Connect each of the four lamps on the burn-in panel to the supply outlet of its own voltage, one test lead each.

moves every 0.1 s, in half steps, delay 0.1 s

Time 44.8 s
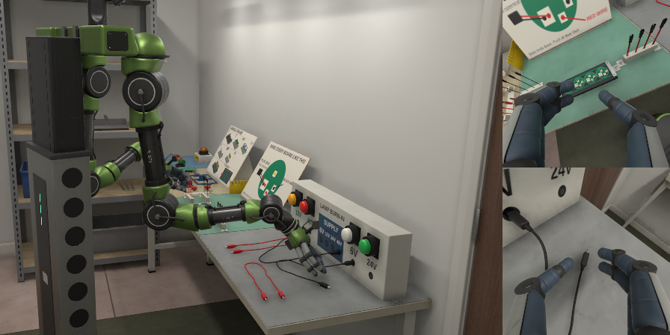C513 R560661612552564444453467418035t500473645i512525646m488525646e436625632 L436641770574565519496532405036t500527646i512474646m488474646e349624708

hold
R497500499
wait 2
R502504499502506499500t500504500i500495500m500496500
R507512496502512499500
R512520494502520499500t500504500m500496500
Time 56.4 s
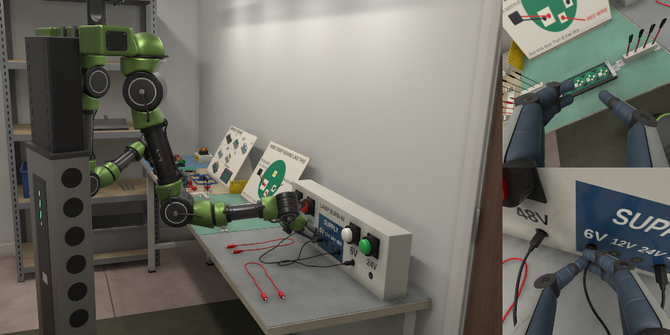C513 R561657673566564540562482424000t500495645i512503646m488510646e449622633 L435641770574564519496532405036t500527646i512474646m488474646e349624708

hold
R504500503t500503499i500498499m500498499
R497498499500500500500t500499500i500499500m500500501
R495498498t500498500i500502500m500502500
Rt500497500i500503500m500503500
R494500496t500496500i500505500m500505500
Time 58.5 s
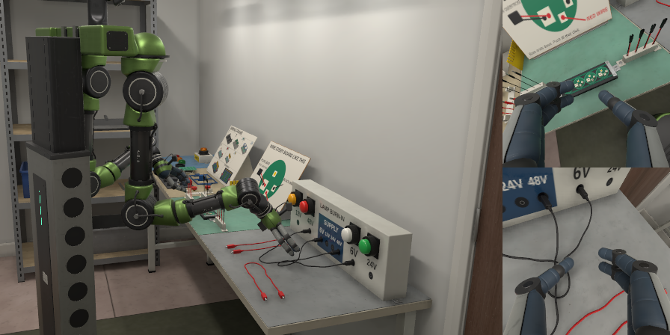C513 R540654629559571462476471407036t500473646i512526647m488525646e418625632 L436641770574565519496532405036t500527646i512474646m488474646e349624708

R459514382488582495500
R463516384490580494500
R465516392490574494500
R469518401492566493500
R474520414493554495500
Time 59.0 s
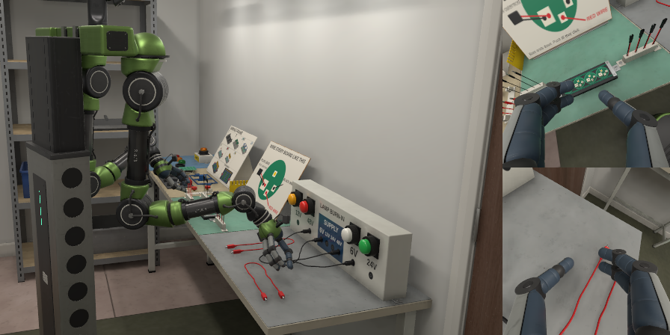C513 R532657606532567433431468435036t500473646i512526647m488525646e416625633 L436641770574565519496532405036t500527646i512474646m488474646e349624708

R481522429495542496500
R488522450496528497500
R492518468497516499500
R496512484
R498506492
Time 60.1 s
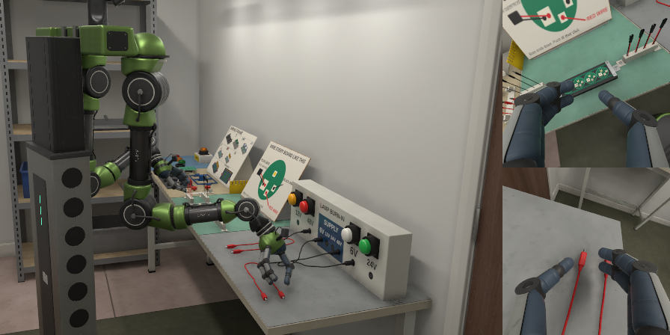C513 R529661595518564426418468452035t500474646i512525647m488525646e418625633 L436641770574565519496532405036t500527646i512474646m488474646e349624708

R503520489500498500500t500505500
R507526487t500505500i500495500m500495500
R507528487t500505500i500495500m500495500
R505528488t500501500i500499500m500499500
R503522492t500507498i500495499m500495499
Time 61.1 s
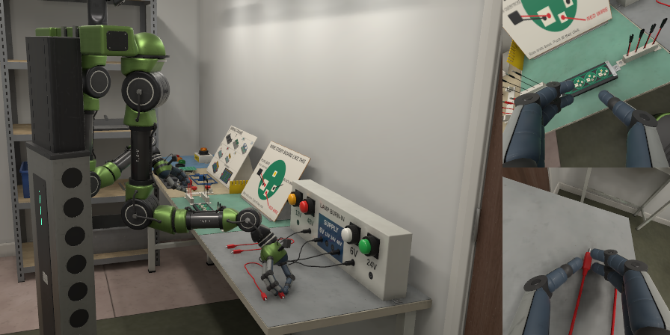C513 R531669592519564426419468451008t500488643i512513645m488513645e420625633 L436641770574565519496532405036t500527646i512474646m488474646e349624708

Rt500495502i500498501m500503501
Rt500495502i500496500
Ri500495500
Ri500495500
Ri500495500
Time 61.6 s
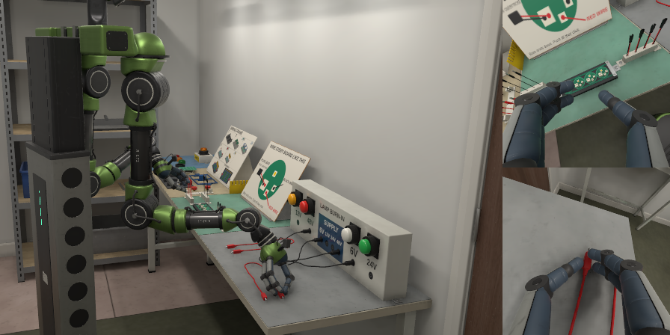C513 R530668592519564426419468451008t500487644i512509647m488516646e420625633 L436641770574565519496532405036t500527646i512474646m488474646e349624708

Ri500495500
Rt500502500i500497499m500497499
Rt500510496i500492496m500490497
Rt500518491i500486492m500483493
Rt500516492m500485494
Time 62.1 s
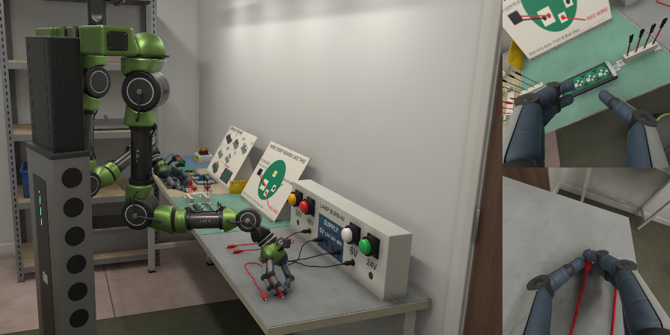C513 R531669592519564426419468451000t500493642i512500643m488514645e420625633 L436641770574565519496532405036t500527646i512474646m488474646e349624708

Rm500484494
Ri500491495m500482493
Rt500513494
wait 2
R500490500500498500500
R502480499500496500500
R513464503499486503500t500511495i500493496m500483493
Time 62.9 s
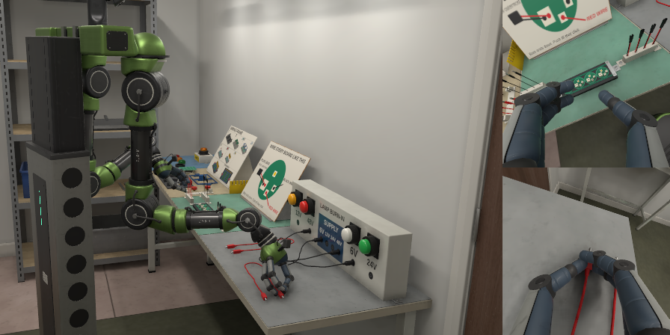C513 R531668592519564426419467451000t500493642i512499643m488513646e420625633 L436641770574565519496532405036t500527646i512474646m488474646e349624708

R528456506498474505500t500505498i500497499m500488495
R548456509498458510500t500501501i500500501m500491497
R563462508499444512500t500502500
R575468506502434512500t500504499
R581470505503426510500t500508497i500496498m500490496
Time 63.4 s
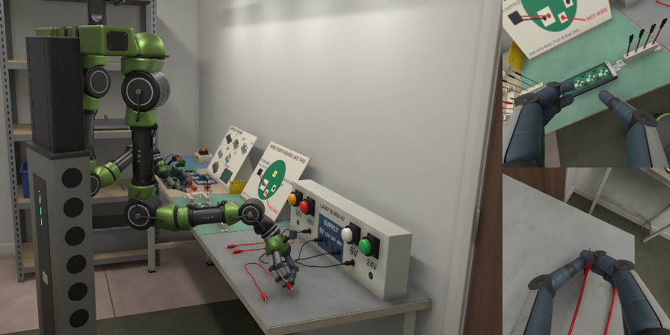C513 R539661594533565432435463433000t500491644i512500644m488512646e425625633 L436641770574565519496532405036t500527646i512474646m488474646e349624708

R582474503505422506500t500510495i500495497m500489495
R582478503506422504500t500512494i500493496m500487494
R581482501509422500500t500513493i500492495m500485493
R580486502511422499500t500514493i500491495m500483493
R580488502510420497500t500515492i500491495m500482492
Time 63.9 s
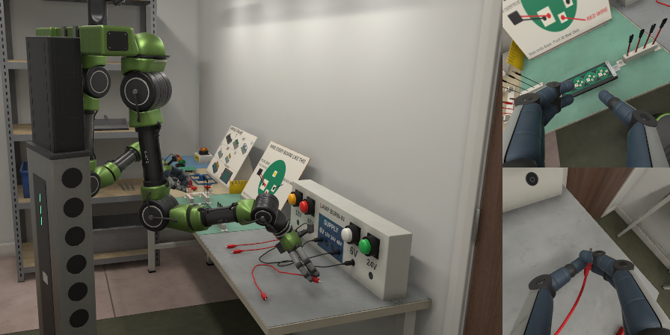C513 R557657595560569459480464409000t500492643i512498643m488513646e440624627 L436641770574565519496532405036t500527646i512474646m488474646e349624708

R580490502510420493500i500491495
R577492501509422491500
R573494503509424491500m500481492
R568494505509432491500
R561494509509440491500
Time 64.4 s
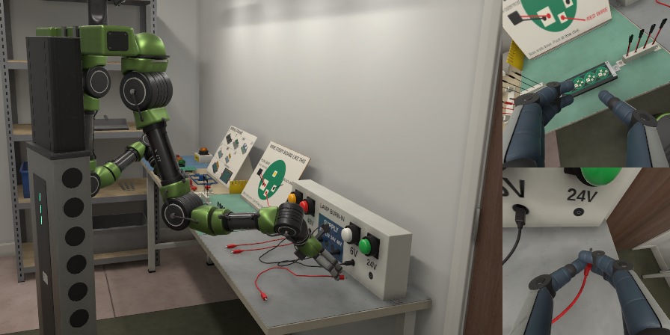C513 R573656596574567501530469410000t500493643i512498643m488513646e461616615 L436641770574565519496532405036t500527646i512474646m488474646e349624708

R553494511507452492500
R547496512504462494500t500509496i500495497m500485493
R535498511503476496500t500503499i500499500m500490496
R525500510t500503500i500500501
R513502507m500491496
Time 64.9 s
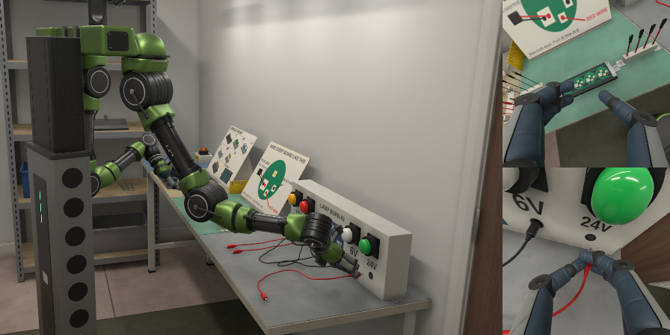C513 R584656599573563527554470421000t500491644i512499644m488512646e476607608 L436641770574565519496532405036t500527646i512474646m488474646e349624708

Rt500505498i500499499
hold
hold
hold
R505502502499492498500
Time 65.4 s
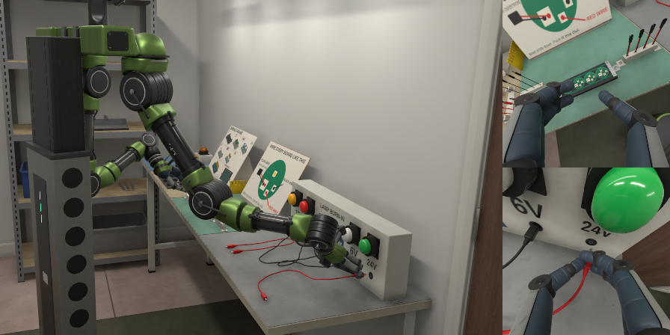C513 R585656600573563527555470422000t500491644i512499644m488512646e477606608 L436641770574565519496532405036t500527646i512474646m488474646e349624708

R513506504501486497500
R517506507501486497500
R515504508501488497500
R513502507
R512498505
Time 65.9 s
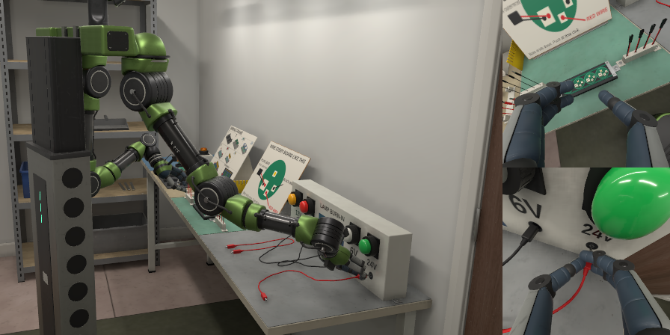C513 R588657601571562532560470426000t500491644i512499644m488512646e482602606 L436641770574565519496532405036t500527646i512474646m488474646e349624708

R512498505
R509498504
R509496504
R509496504t500509497i500496499m500489497
Rt500511496i500494498m500488496
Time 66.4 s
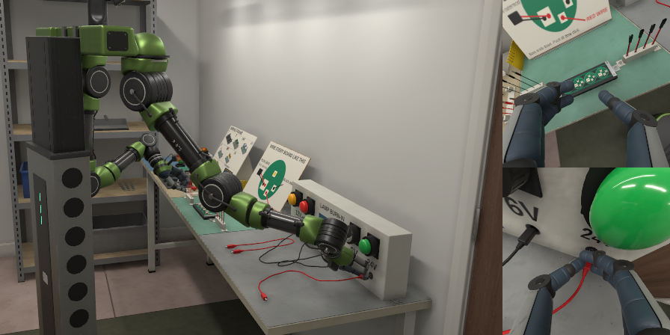C513 R590658601571562533561470426000t500490644i512499643m488512645e484599605 L436641770574565519496532405036t500527646i512474646m488474646e349624708

Rt500513494i500493497m500486495
Rt500515493i500492496m500484493
Rt500517491i500491494m500482492
Rt500517491i500490494
hold
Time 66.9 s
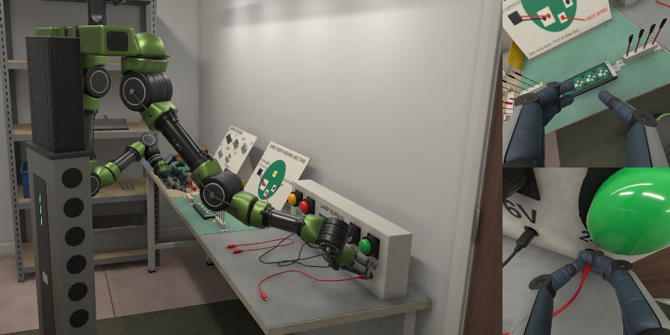C513 R591657601571562533560470426000t500492643i512497643m488512646e485599605 L436641770574565519496532405036t500527646i512474646m488474646e349624708

R504498503i500491495
R507498505
R511498508
R514498509
R514498509
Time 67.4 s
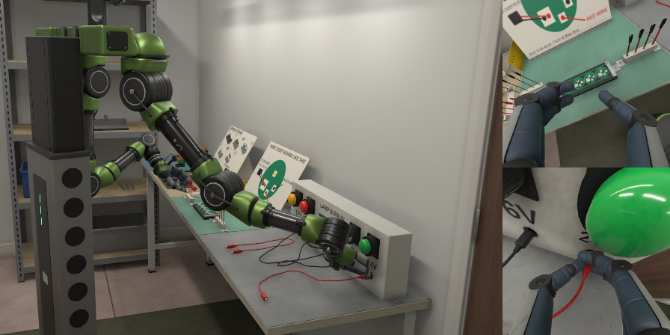C513 R591657602571562533560470426000t500492643i512497643m488512645e486598605 L436641770574565519496532405036t500527646i512474646m488474646e349624708

R514498509
hold
hold
hold
hold
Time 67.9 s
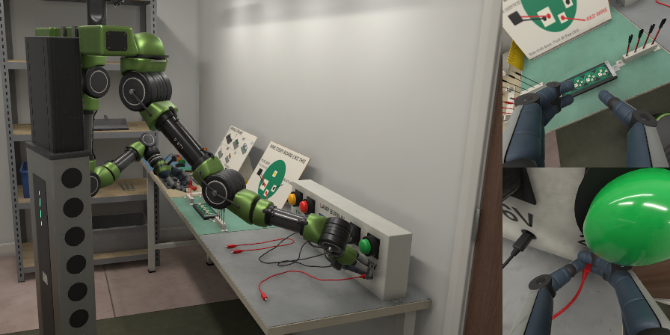C513 R593658602571562533560470426000t500492643i512497643m488512645e487597605 L436641770574565519496532406036t500527646i512474646m488474646e349624708

hold
R502498504t500508497i500496498m500490497
R498498501500498500500t500499500i500499500m500499500
R496498502t500499500i500501500m500501500
R494498501t500498500i500503500m500503500
R491498500t500497500i500504500m500503500
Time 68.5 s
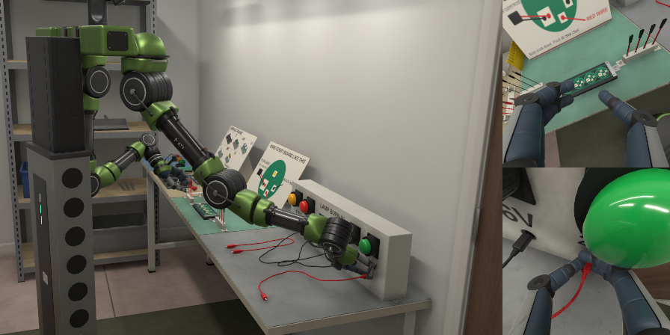C513 R593658602571562533561470427000t500490643i512498643m488514646e487597605 L436641770574565519496532405036t500527646i512474646m488474646e349624708

R487496497t500501500i500500499m500499500
R484492495t500493501i500513502m500506500
R476488492t500493501i500517502m500508500
R459480485499504498500t500492502i500517503m500509500
R440478479498510501500t500495501i500511502m500503500
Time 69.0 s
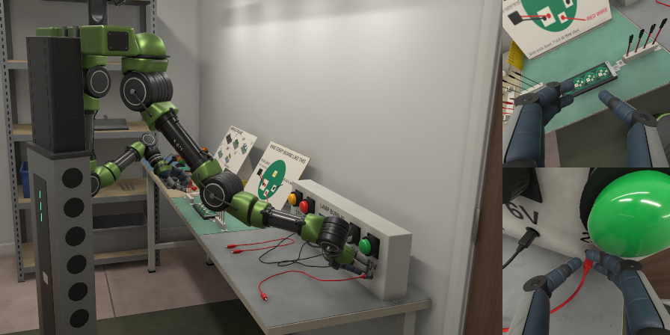C513 R589656601571562533561470427019t500482645i512514645m488522646e483601606 L436641770574565519496532405036t500527646i512474646m488474646e349624708

R421482478495530503500t500491500i500512501m500505500
R408490482492550506500t500492500m500502500
R397496488491566509500
R393498494491576509500
R391500498493582508500
